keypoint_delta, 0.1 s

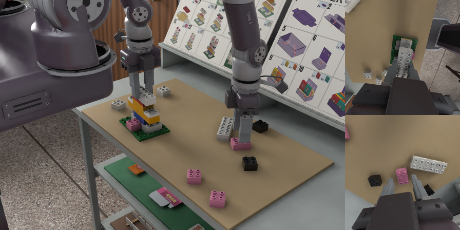R 173 582 927, 0 100 0, -11 0 99, 49. L -87 517 1033, 0 100 0, -85 0 -52, 30. Base. Camera 639, 0 50 87, 100 1 0

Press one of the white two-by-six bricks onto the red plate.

R500506500500501500500501500 L500508501526499514474499483 B500500500
